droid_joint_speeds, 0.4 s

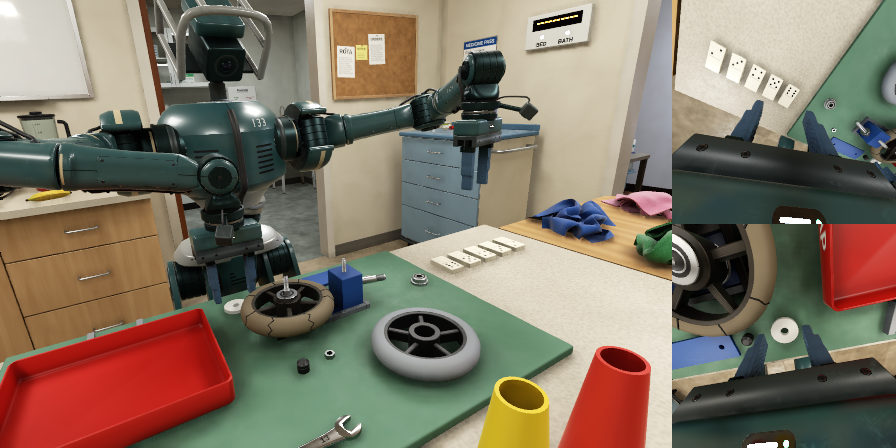R joints 98 34 -102 120 -88 80 -96, 363 -96 50, 0 0 -100, 0 -100 0, 49. L joints 108 64 -90 90 -82 105 -137, 463 385 195, 0 0 -100, 27 -96 0, 56. Torso joints 379. Base. Camera 970 -215 360, -83 46 -31, 49 87 -5

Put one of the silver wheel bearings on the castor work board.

[0.18, -0.34, 0.26, -0.67, 0.36, 0.29, -0.32, 0.58, 0.00, 0.00, 0.00, 0.00, 0.00, 0.00, 0.00, 0.49, 0.000, 0.000, 0.000, 0.000]
